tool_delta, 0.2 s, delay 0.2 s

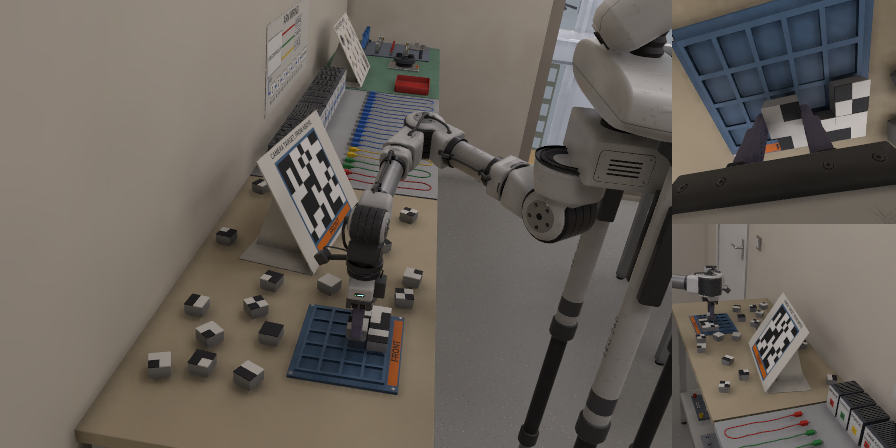R 100 756 1015, 0 100 0, 14 -1 99, 40. Base. Camera 818, 3 47 88, 100 -7 0

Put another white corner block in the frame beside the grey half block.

R499500523500500500490
